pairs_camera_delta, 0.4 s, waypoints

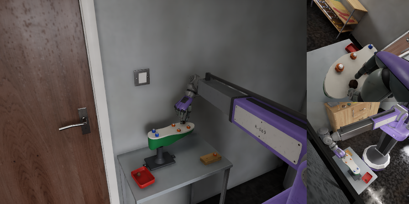R 170 104 1100, 2 91 41, -76 28 -59, 7, tips 16 28 122, 16 68 123, 7 32 71, -8 28 65, -17 31 57. Base. Camera 755, -2 -91 -41

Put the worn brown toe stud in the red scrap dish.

position x=+0 y=-1 z=+0 rotation rx=+0.2 ry=+12.4 rz=+5.4 grip=+6 thumb thumb_x=-1 thumb_y=-4 thumb_z=+0 index index_x=-1 index_y=+3 index_z=+0 middle middle_x=+0 middle_y=+2 middle_z=+9 ring ring_x=-1 ring_y=+2 ring_z=+9 little little_x=+0 little_y=+0 little_z=+10 | base forward=+0 left=+0 turn_left=+0.0
